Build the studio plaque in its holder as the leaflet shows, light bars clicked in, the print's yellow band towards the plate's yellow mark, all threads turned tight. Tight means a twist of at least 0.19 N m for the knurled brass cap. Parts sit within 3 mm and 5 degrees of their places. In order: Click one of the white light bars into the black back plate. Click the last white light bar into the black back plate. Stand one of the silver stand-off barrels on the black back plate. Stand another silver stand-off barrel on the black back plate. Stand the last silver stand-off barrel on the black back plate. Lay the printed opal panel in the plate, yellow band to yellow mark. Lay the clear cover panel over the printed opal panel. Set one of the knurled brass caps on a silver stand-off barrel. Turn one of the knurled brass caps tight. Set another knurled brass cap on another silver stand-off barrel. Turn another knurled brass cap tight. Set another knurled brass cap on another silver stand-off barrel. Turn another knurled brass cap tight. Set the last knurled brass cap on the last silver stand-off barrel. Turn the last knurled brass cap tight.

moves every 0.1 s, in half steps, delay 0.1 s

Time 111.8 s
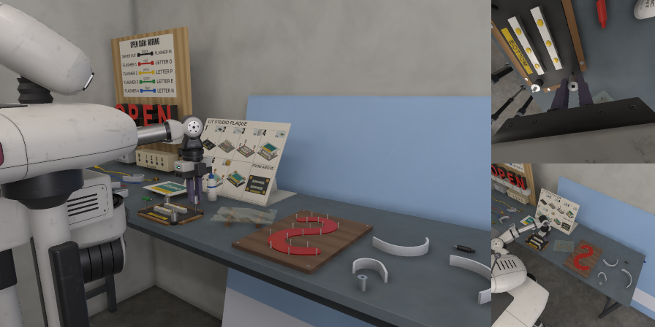C512 R459594537500600501571499570018e377549500

R500512500
R500514500
R500518500
R500524500
R500528500
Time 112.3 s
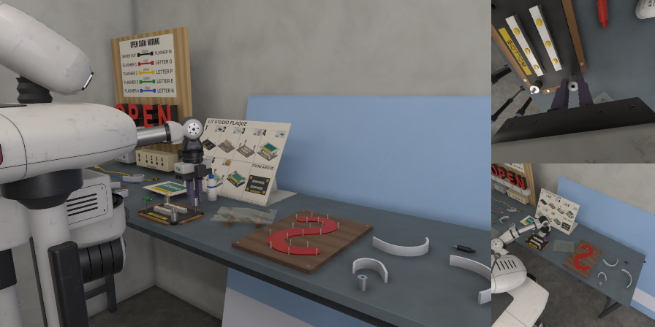C512 R459595537500600501571499570018e376550500

R501498503500500500500
hold
hold
hold
hold
